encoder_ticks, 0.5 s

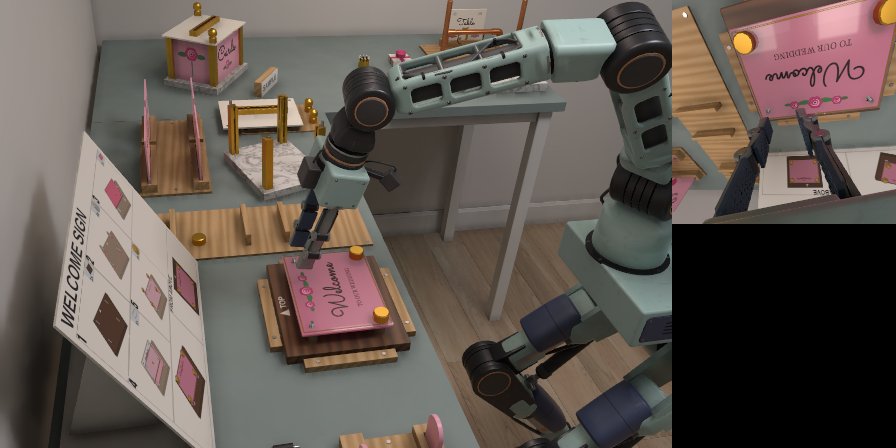R joints -32 34 -39 82 15 56 -11, 642 18 99, 25 -14 -96, -6 99 -16, 38. Torso joints 186. Base. Camera 823 893 761, -21 -80 -57, -97 21 6
1684,2434,1601,2979,2219,2687,1924,38,186,0,0,2048

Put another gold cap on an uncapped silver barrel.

1859,2435,1761,2957,2115,2554,1224,38,187,0,0,2048
